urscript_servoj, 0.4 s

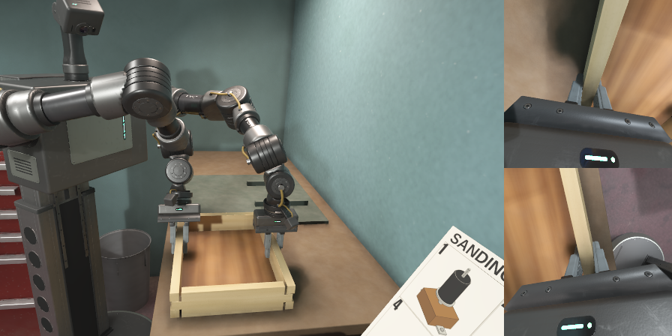R joints 110 -22 -126 107 -68 6 87, 420 -29 33, 23 -34 -91, -82 -58 0, 19. L joints 97 -3 -125 54 -64 26 -84, 642 89 31, 0 0 -100, -82 -58 0, 19. Torso joints 721. Base. Camera 914 -652 538, -40 86 -32, 90 44 5
servoj([1.9156, -0.3759, -2.1944, 1.8677, -1.1953, 0.1027, 1.5242]) # right
rq_move(212) # right
servoj([1.6980, -0.0477, -2.1875, 0.9400, -1.1203, 0.4588, -1.4728]) # left
rq_move(212) # left
set_torso([0.721])
set_base([0.000, 0.000, 0.0000])

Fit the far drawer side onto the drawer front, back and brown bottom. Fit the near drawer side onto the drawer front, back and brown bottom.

servoj([1.9148, -0.3796, -2.1983, 1.8458, -1.1935, 0.1003, 1.5049]) # right
rq_move(254) # right
servoj([1.7003, -0.0428, -2.1720, 0.9694, -1.1230, 0.4418, -1.4543]) # left
rq_move(254) # left
set_base([0.000, 0.000, 0.0003])
